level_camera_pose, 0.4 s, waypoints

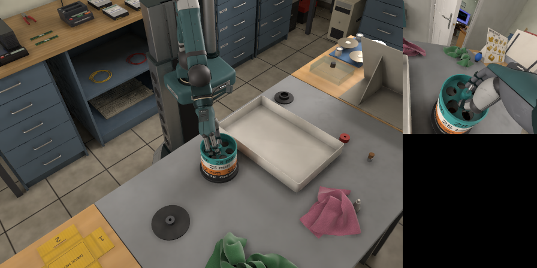R -1 820 747, 28 95 -17, -21 -11 -97, 33, tips 16 22 125, 21 70 126, 4 69 125. Base. Camera 930, -5 71 70, 100 7 0
R500705437528595483479489403033t500500500i500500500m500500500 B500500500

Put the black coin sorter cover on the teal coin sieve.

R499690435528594482479488403042t500497500i500505500m500506500
